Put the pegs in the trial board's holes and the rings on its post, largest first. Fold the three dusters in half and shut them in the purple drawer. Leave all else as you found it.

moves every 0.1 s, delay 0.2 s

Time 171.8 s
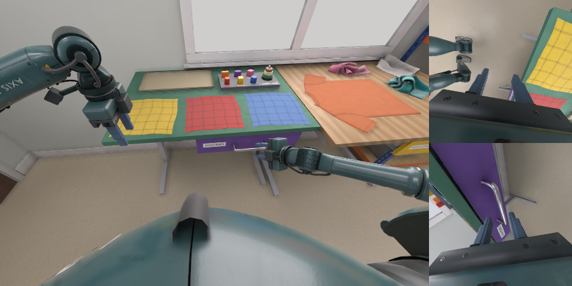C549 R546628349456561566507575435036e623564268 L442579323500600500491500600051e385539276 E494549

hold
hold
R499501501
R499502502
R498504504e496507500
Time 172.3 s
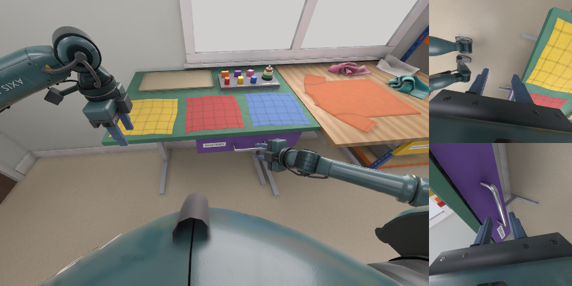C549 R546629349456560567506577436036e622568265 L442579323500600500491500600051e385539276 E494549

R496505506500500500496e494511501
R494508508e491514502
R493510511e489515504
R492511511e488516504
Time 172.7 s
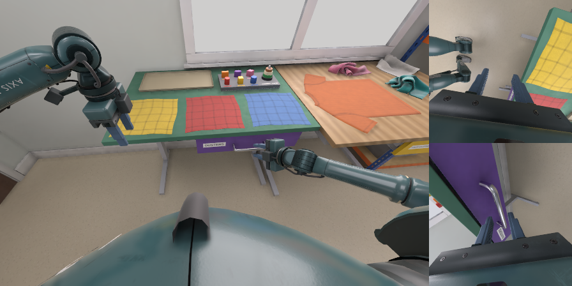C549 R545631351456560567506577436032e620571266 L442579323500600500491500600051e385539276 E494549

R492511511e487516504
R494509510e489513503
R495507508500500500497e491510502
R497505505e494507501
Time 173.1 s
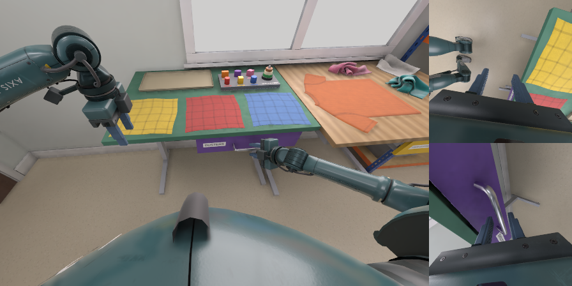C549 R542636356456560567506577436032e615577267 L442579323500600500491500600051e385539276 E494549

Re496505499
hold
R500500500
hold
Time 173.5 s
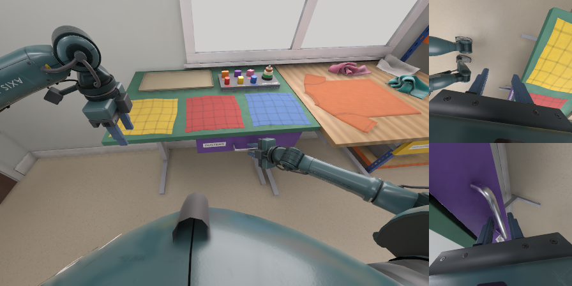C549 R541637357456560567506577436029e613580268 L442579323500600500491500600051e385539276 E494549

hold
R500500500500500500471
hold
hold
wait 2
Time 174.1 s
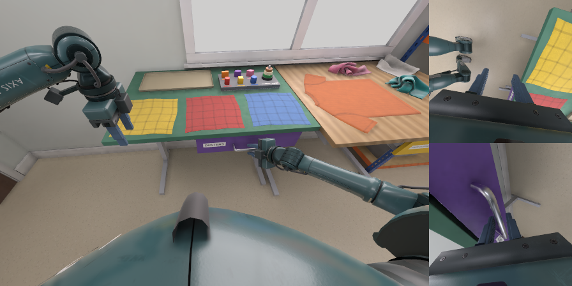C549 R541637357456560567506577436020e612581268 L442579323500600500491500600051e385539276 E494549

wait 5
R500501498
R500501497
R501501495
R501501493
R501501490
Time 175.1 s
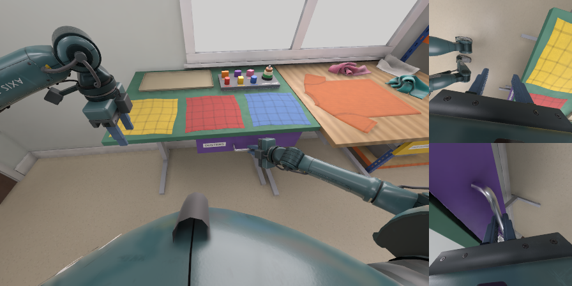C549 R541637357456559567506577436012e612581268 L442579323500600500491500600051e385539276 E494549

R501501488
R502501486
R502501484
R502501482
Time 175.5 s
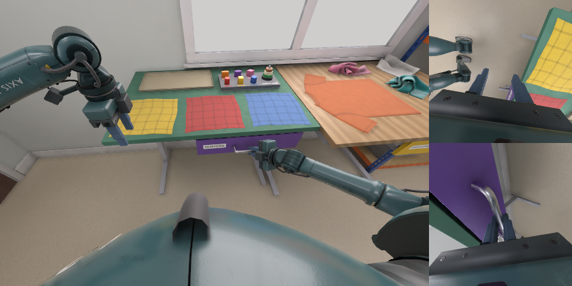C549 R541637355456559567506577436012e613581265 L442579323500600500491500600051e385539276 E494549

R502501481
R502501480
R503501479
R503501479
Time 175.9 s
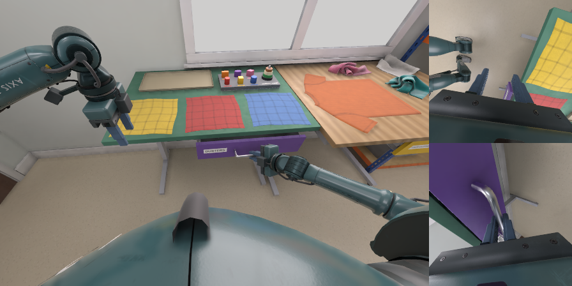C549 R541637348456559568506577437012e615581260 L442579323500600500491500600051e385539276 E494549

R503501479
R503501480
R503501480
R503502479
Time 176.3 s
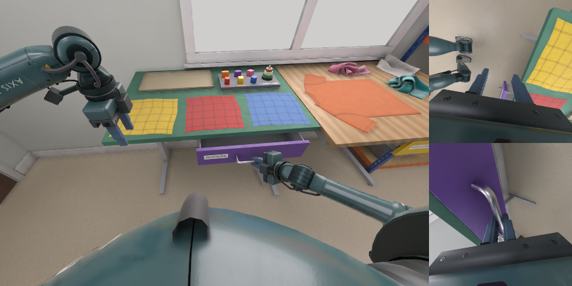C549 R542637340456559568506577437012e618582253 L442579323500600500491500600051e385539276 E494549

R503502479
R503502479
R503502480
R503502480
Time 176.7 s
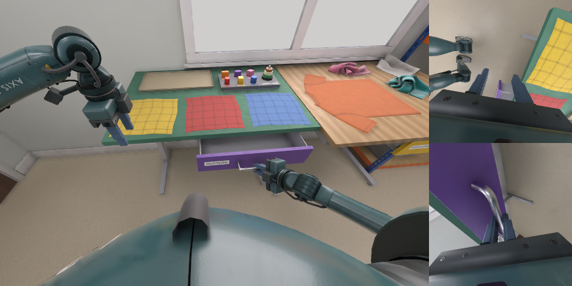C549 R543637332456559568506577437012e617585243 L442579323500600500491500600051e385539276 E494549

R504502481
R503502483
R503502486
R503502490
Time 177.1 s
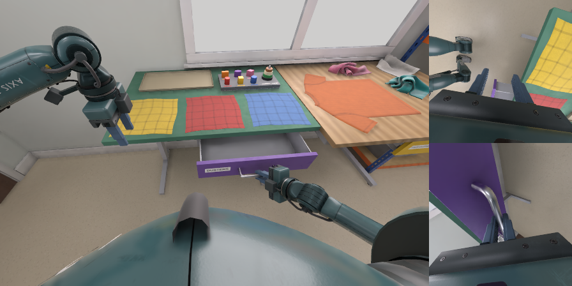C549 R544637324456559568506577437012e617586233 L442579323500600500491500600051e385539276 E494549

R502502494
hold
hold
hold
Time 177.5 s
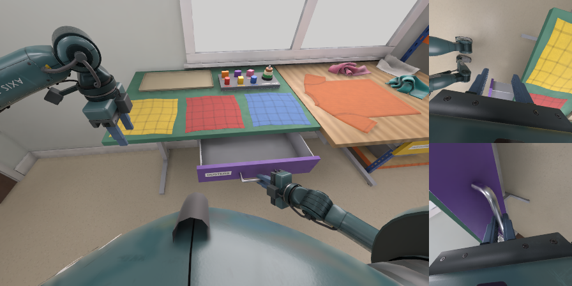C549 R544637321456559567506577437012e616586229 L442579323500600500491500600051e385539276 E494549

R502502498
R502502497
R502502494
R503502491
R503502488
R503502486
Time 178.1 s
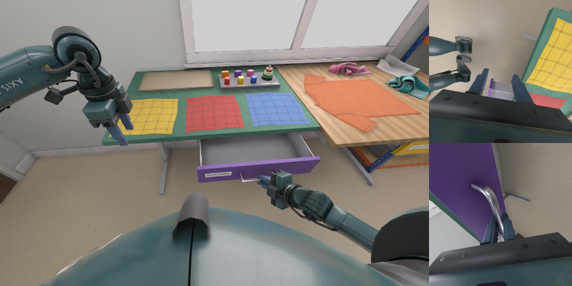C549 R544637320456559567506577437012e616586228 L442579323500600500491500600051e385539276 E494549

R503503485
R504503484
R504503484
R504503485
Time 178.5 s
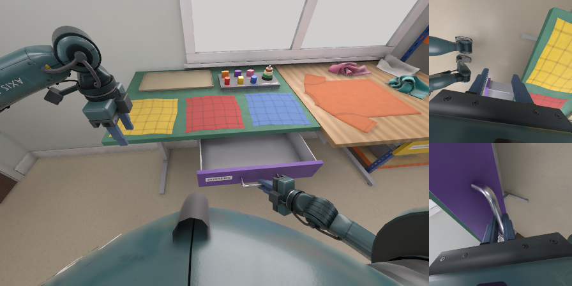C549 R544637315456559567506577437012e615586222 L442579323500600500491500600051e385539276 E494549

R504503485
R504503484
R504503484
R504504484
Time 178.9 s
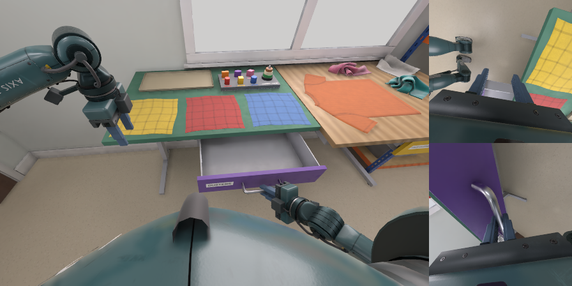C549 R545637309455559568506577437012e614585215 L442579323500600500491500600051e385539276 E494549

R504504485
R504504485
R504504487
R504504490
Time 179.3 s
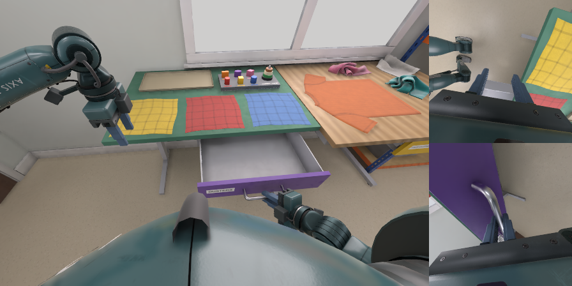C549 R545637303455559568506577437012e612583208 L442579323500600500491500600051e385539276 E494549

R503504493
hold
R503504497
hold
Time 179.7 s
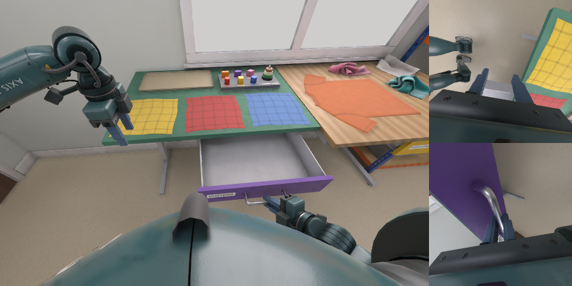C549 R546637299455558568506578437012e612581204 L442579323500600500491500600051e385539276 E494549

hold
hold
R500500500500500500500
hold
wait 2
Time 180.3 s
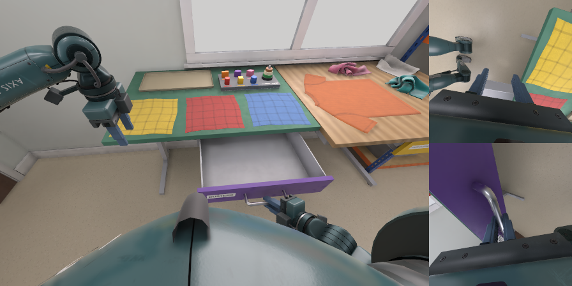C549 R546637299455558568506578437012e611581204 L442579323500600500491500600051e385539276 E494549

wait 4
R500500500500500500520
hold
hold
hold
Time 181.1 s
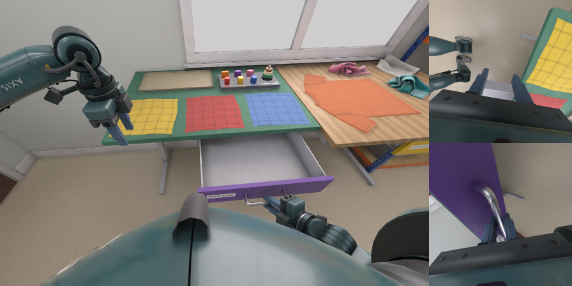C549 R546637299455558568506577437021e611581203 L442579323500600500491500600051e385539276 E494549

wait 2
R503499497499500500500 L501501502
R507497494498501499500e501494493 L502501503
R509492491496501499500e502490490 L504502506
R509486490494501500500e504487491 L505503508
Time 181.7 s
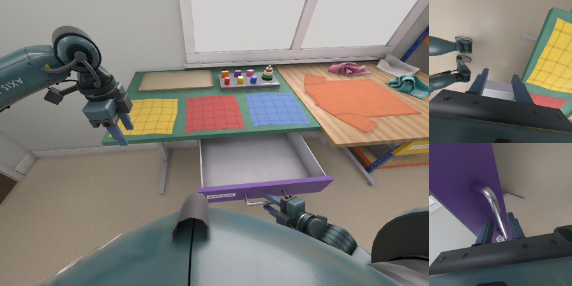C549 R546636299455559567506577437032e612581203 L442579323500600500491500600051e385539276 E494549

R508483493490500499500e508489500 L506505511
R506482497487500498503e510495509 L507506512
R503480502484500498500e514499523 L508506513
R502480505482500498500 L509505513
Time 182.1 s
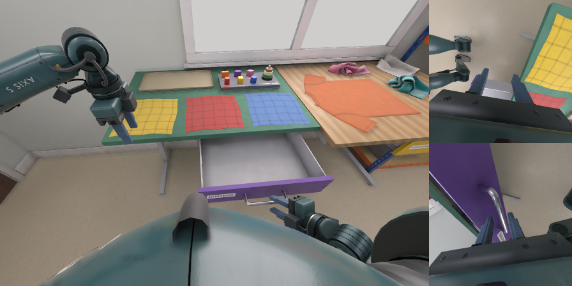C549 R550632295457565562506571430032e614576201 L444580327500600500491500600051e387540278 E494549

R501480509481500498500 L509505514
R500480511481501498505 L508506514
R499480516481501498500 L507506513
R498481521482500497503e500511563 L508505512
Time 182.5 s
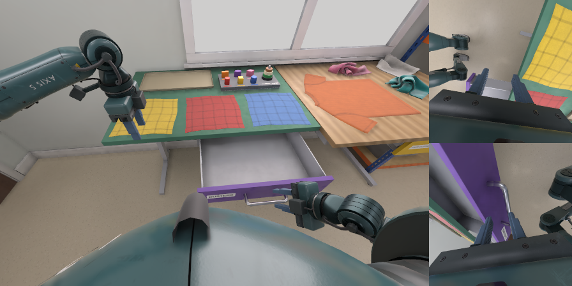C549 R551623297459580544508552415035e620576214 L448583332500600500491500600051e392540283 E494549

R498481526483500496500e487521562 L507505512
R495480529484500497500e479522563 L507505512
R492479532486500496503e476515565 L507505512
R489478534487501494500e473506567 L508505512
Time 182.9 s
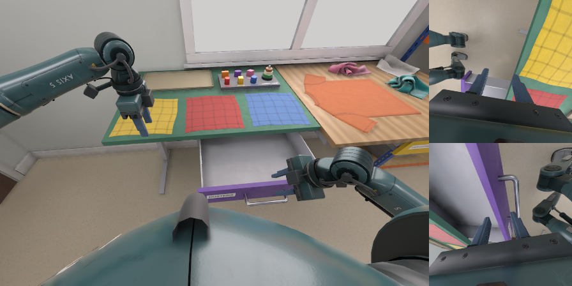C549 R550615305463590522509527404043e621581239 L451585337500600500491500600051e396541286 E494549

R485477535490501492500e475492568 L508505512
R481477535493500491500e478479566 L508506513
R479478535496500490503e479471561 L508506513
R477479535498501489500e476467556 L508505513
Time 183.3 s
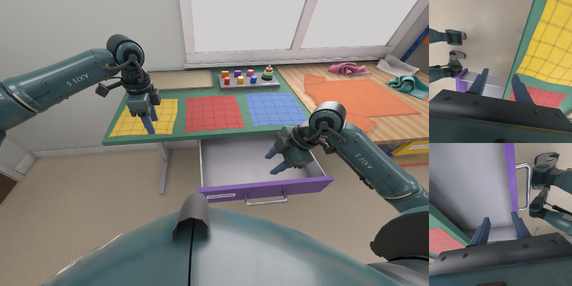C549 R546607319470595505509508401046e610583267 L454587342500600500491500600051e401542289 E494549

R476481535498501490500e473465551 L508505513
R475483535499500491500e471463545 L508506513
R473488535499500492500e469463539 L508506513500499500500
R471491535500500493500e467462534 L509505513
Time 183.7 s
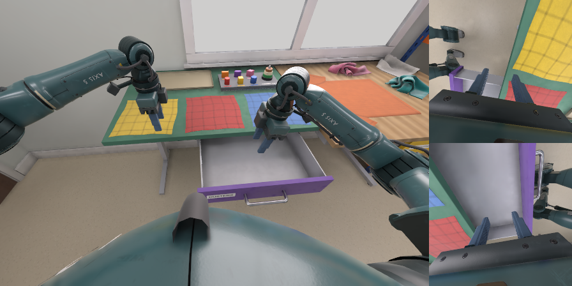C549 R537599333485599499509500400049e600570291 L458589348500600500491500600051e406542293 E494549

R470495535501500495500e464469528 L508505514
R470498535501500496500e460479522 L508505514
R471500533501500497500 L507505512
R474500530501500497500 L507504510
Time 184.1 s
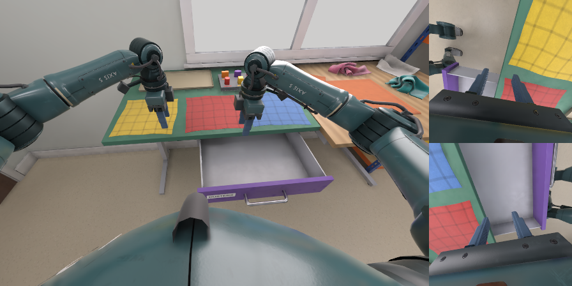C549 R526595348496600498509498400049e587556305 L461592353500600499490501600051e412543296 E494549

R479500523 L506503508
R486501515501499499500 L504502506
R493501508 L502501503
hold
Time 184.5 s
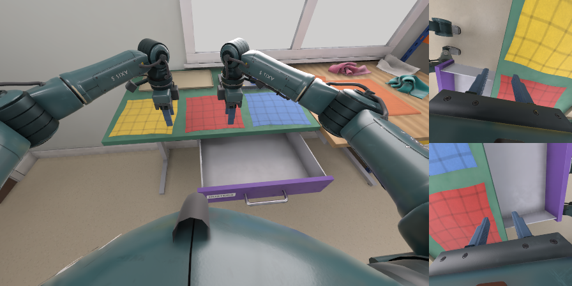C549 R515594360501600498508498400049e570550311 L464593357500600499490501600051e418543298 E494549

R499500501
hold
hold
B500501500
B502504500
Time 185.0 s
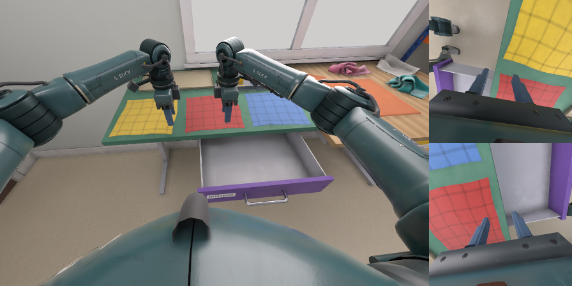C549 R513595362501600499509499400049e567550312 L464594358500600500490500600051e419543298 E494549

B504510500
L499501501 B506515500
B507520500
L500500500 B509525501
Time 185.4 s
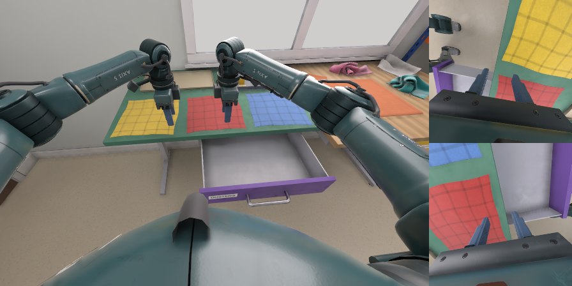C549 R513595362501600499509499400049e568550312 L464594358500600500490500600051e419543298 E494549

B510529501
B511532501
B512534500
B514537500
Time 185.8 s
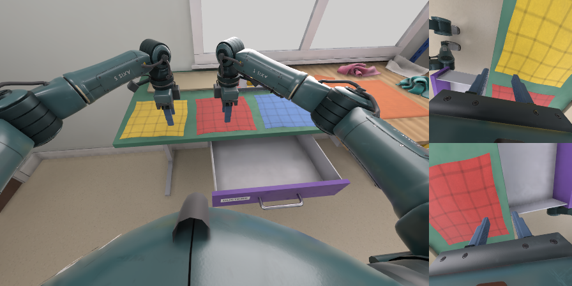C549 R513595362501600499509499400049e569550311 L464594358500600500490500600051e420543298 E494549

B514538500
B514539501
B514538501
B514537501
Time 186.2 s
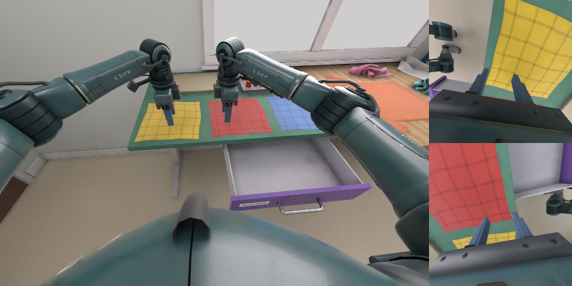C549 R513595362501600499509499400049e569550311 L464594358500600500490500600051e421543298 E494549

B513536501
B512534501
R500500499 B511531500
B510527500
